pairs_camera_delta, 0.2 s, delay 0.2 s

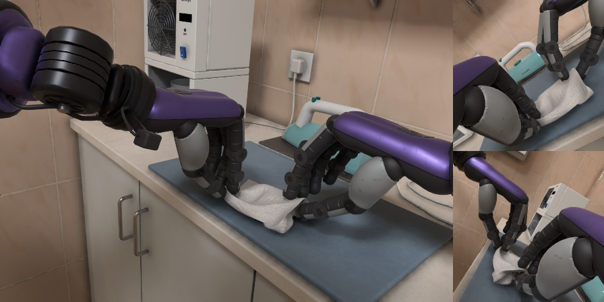R 131 79 641, -51 59 62, -40 -81 44, 12, tips 26 61 217, 37 99 220, 7 98 219, -22 99 213, -48 102 191. L -5 61 697, 21 78 59, -69 55 -48, 0, tips 26 -69 217, 37 -93 221, 7 -88 218, -22 -88 212, -48 -91 191. Camera 1204, 7 -93 -37

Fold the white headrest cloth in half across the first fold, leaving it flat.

R: position x=+0 y=+0 z=+0 grip=-12 thumb thumb_x=+0 thumb_y=+6 thumb_z=+0 index index_x=+0 index_y=-9 index_z=+0 middle middle_x=+0 middle_y=-8 middle_z=+0 ring ring_x=+0 ring_y=-8 ring_z=+0 little little_x=+0 little_y=-8 little_z=+0 | L: position x=+0 y=+0 z=+0 thumb thumb_x=+3 thumb_y=-24 thumb_z=-9 index index_x=-2 index_y=+17 index_z=-7 middle middle_x=+1 middle_y=+4 middle_z=-2
